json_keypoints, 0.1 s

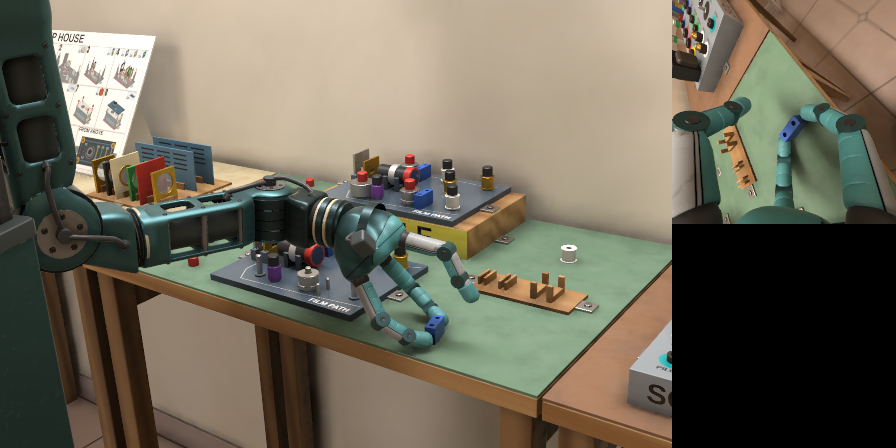R 274 -368 28, -5 -72 -69, 4 69 -72, 58, tips 0 -52 152, 27 15 154, -26 15 153. Base. Camera -588 -613 480, 86 37 -35, 37 -93 -6
{"arm": {"points": [280.9, -281.3, 111.1, 272.7, -394.7, 56.3, 275.9, -340.4, -0.3], "thumb": [0.0, -51.7, 152.2], "index": [26.8, 15.5, 153.6], "middle": [-25.9, 14.9, 153.5]}, "base": [0.0, 0.0, 0.000]}

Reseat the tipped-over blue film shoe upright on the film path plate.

{"arm": {"points": [280.6, -291.0, 119.6, 272.9, -400.2, 55.6, 276.8, -338.6, 2.2], "thumb": [0.0, -52.4, 152.2], "index": [27.9, 16.1, 152.9], "middle": [-27.3, 16.0, 152.9]}, "base": [0.2, 0.0, 0.000]}
